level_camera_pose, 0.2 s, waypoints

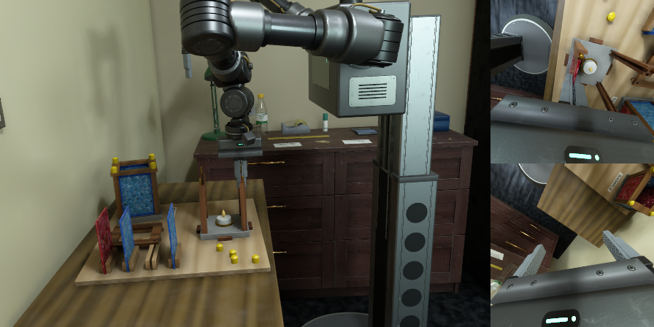R -139 92 1442, 0 100 0, -66 0 -75, 110. L -26 351 1084, 0 100 0, -100 0 -6, 2. Base. Camera 488, -1 27 96, 100 5 0
R465523610500600500434500425110 L493588521500600500400500494002 B500500500

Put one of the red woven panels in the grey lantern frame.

L493588521500600500400500492016
